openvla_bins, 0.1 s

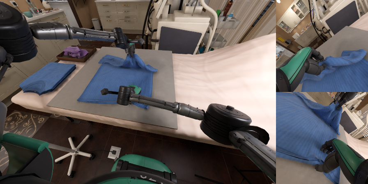R -38 35 578, 5 56 83, 20 -82 54, 53, tips 15 10 124, 21 77 125, 4 77 125, -12 78 122, -28 80 110. L -40 -258 640, 8 43 90, -18 90 -41, 3, tips 15 -40 123, 21 -58 125, 4 -59 125, -12 -55 122, -28 -56 109. Base. Head 12 42. Camera 1267, -3 -64 -77

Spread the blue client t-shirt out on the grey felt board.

128 128 128 127 128 128 152 128 129 128 128 128 128 128 128 128 128 128 128 128 128 128 128 128 128 128 128 128 0 128 128 128 128 128 128 128 128 128 128 128 128 128 128 128 128 128 128 128 128
